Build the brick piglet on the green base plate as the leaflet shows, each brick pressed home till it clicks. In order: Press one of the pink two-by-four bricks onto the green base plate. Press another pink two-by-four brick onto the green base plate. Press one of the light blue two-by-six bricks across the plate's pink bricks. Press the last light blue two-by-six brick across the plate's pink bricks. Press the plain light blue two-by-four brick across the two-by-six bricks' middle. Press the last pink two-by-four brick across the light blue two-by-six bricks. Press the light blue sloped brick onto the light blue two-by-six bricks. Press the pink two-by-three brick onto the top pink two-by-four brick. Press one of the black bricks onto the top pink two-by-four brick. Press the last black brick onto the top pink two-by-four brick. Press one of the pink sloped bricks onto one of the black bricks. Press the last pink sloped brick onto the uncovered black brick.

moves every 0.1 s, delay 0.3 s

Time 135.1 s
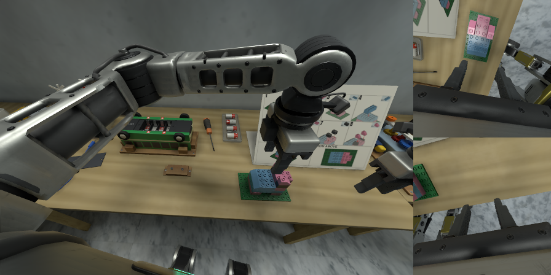C546 R601584288500600500600500498046e626525220 L533567299508600500498501400055e458526316 E512546

hold
hold
hold
hold
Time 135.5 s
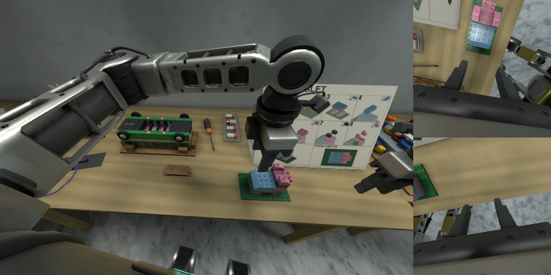C546 R600584287500600500600500498046e626524220 L529569300508600500498500400055e456527316 E512546

hold
hold
hold
hold
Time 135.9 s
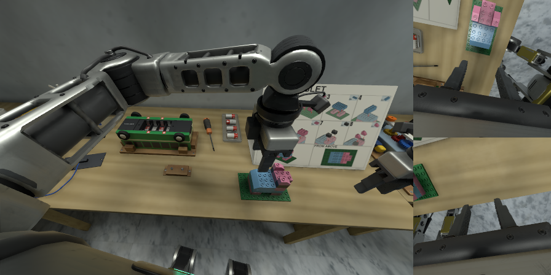C546 R600584287500600500600500498046e626524220 L529569300507600500498500400055e456527316 E512546

hold
hold
hold
hold
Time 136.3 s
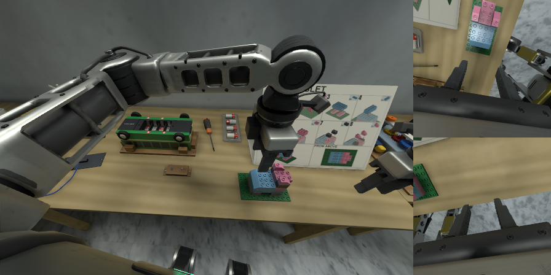C546 R600584287500600500600500498046e626524220 L529569300507600500498500400055e456527316 E512546

done
